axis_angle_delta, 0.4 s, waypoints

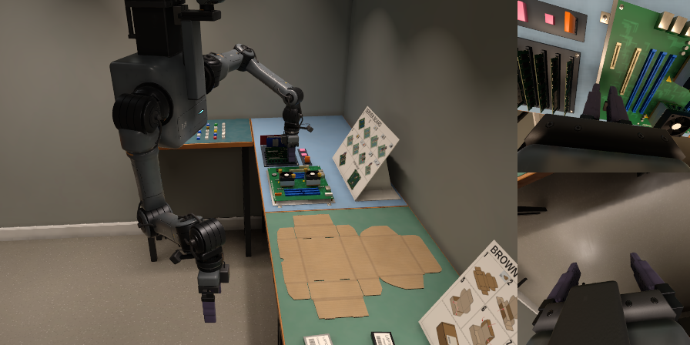R 313 -447 99, 0 0 -100, 24 -97 0, 94. L 302 544 70, 0 -1 -100, 39 -92 1, 17. Base. Camera 673 -1230 897, -25 86 -45, 96 28 -1

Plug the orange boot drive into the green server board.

right position: 0.0 0.0 0.0
left position: 5.6 9.5 -0.2; rotation: 0.06 0.01 -1.00 2.5; gripper: 2.5
base: 0.0 0.0 0.0
